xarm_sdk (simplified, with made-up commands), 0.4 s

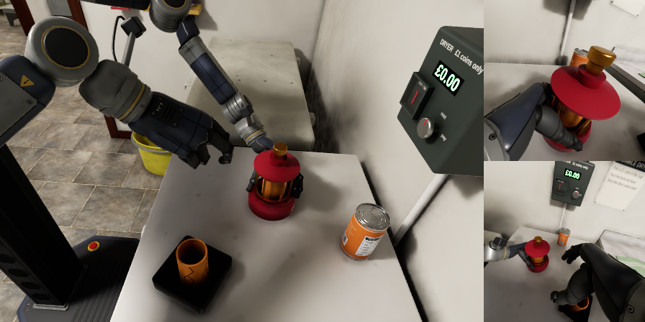R 489 -108 243, 13 37 -92, 97 -22 5, 70, tips 15 4 124, 24 89 126, 6 89 126, -10 40 66, -22 39 60. L 646 0 39, -4 -77 -64, -100 5 1, 96, tips 16 13 123, 21 -99 126, 5 -106 126, -11 -103 122, -28 -97 106. Base. Camera 565 -486 556, -1 75 -66, 100 5 5
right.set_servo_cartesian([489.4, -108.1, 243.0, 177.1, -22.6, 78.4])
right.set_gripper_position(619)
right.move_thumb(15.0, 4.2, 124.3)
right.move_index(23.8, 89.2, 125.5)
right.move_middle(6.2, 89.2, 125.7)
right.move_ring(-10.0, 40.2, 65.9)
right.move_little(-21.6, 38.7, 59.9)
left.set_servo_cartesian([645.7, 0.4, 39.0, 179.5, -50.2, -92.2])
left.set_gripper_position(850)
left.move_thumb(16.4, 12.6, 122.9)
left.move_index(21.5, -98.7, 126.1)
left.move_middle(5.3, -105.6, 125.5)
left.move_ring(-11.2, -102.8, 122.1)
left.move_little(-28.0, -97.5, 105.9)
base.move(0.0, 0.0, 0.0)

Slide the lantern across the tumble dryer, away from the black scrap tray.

right.set_servo_cartesian([489.9, -108.3, 242.7, 177.2, -22.5, 78.4])
right.set_gripper_position(616)
right.move_thumb(14.3, 4.6, 124.1)
right.move_index(23.3, 89.0, 125.1)
right.move_middle(6.4, 89.4, 125.1)
right.move_ring(-10.1, 40.2, 65.2)
right.move_little(-21.4, 38.6, 60.0)
left.set_servo_cartesian([651.6, 3.1, 37.0, 179.9, -49.9, -92.4])
left.set_gripper_position(749)
left.move_thumb(9.8, -25.5, 126.0)
left.move_index(20.4, -82.6, 128.9)
left.move_middle(5.0, -88.2, 126.3)
left.move_ring(-10.6, -97.3, 123.1)
